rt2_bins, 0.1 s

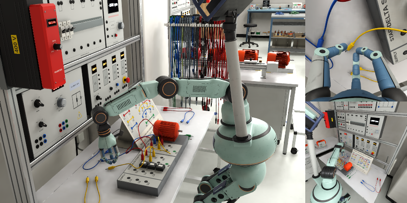R 485 416 60, -14 -6 -99, -50 87 2, 18, tips 0 -33 147, 7 4 146, -8 5 147. Base. Camera -184 1589 881, 33 -87 -36, -94 -34 -3

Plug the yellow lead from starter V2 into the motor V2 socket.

0 127 128 120 128 130 128 223 128 128 128 128 128 128 128 128 128 128 128 128
